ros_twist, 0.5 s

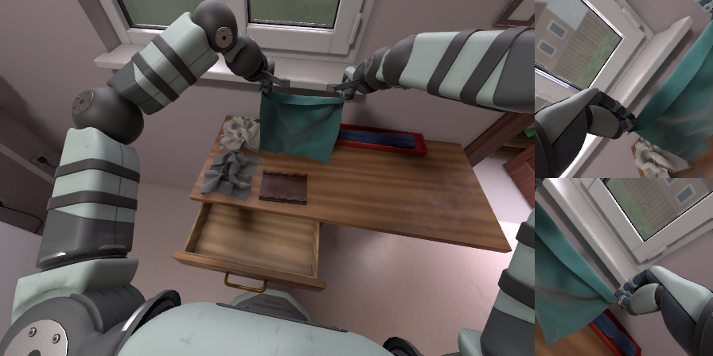R 661 -105 1074, 23 2 -97, 97 10 24, 0, tips 9 41 101, 16 44 105, 2 48 105, -11 42 102. L 660 106 1076, 24 -2 -97, -96 9 -25, 0, tips 11 -34 103, 17 -42 105, 3 -42 105, -10 -38 103. Base. Head 10 55. Camera 127 13 1411, 56 10 -82, 17 -98 0

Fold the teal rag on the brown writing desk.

right_twist: {linear: {x: 0.000, y: 0.000, z: 0.000}, angular: {x: 0.00, y: 0.00, z: 0.00}}
right_gripper: {position: 0.000}
right_thumb: {thumb_x: 0.000, thumb_y: 0.000, thumb_z: 0.000}
right_index: {index_x: 0.000, index_y: 0.000, index_z: 0.000}
right_middle: {middle_x: 0.000, middle_y: 0.000, middle_z: 0.000}
right_ring: {ring_x: 0.000, ring_y: 0.000, ring_z: 0.000}
left_twist: {linear: {x: 0.000, y: 0.000, z: 0.000}, angular: {x: 0.00, y: 0.00, z: 0.00}}
left_gripper: {position: 0.000}
left_thumb: {thumb_x: 0.000, thumb_y: 0.000, thumb_z: 0.000}
left_index: {index_x: 0.000, index_y: 0.000, index_z: 0.000}
left_middle: {middle_x: 0.000, middle_y: 0.000, middle_z: 0.000}
left_ring: {ring_x: 0.000, ring_y: 0.000, ring_z: 0.000}
cmd_vel: {linear: {x: 0.000, y: 0.000}, angular: {z: 0.000}}
head: {pan: 0.00, tilt: 0.00}
